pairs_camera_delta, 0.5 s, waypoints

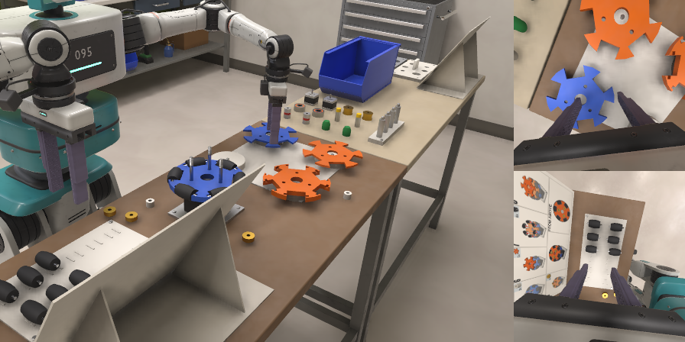R -333 33 873, -6 87 48, -83 -31 46, 55. L 46 -114 1476, -6 88 48, 6 48 -87, 87. Base. Camera 1520, 6 -87 -48

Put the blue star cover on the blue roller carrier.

R: position x=+0 y=+0 z=+0 | L: position x=-1 y=+14 z=+8 grip=-20 | base forward=+0 left=+0 turn_left=+0.0
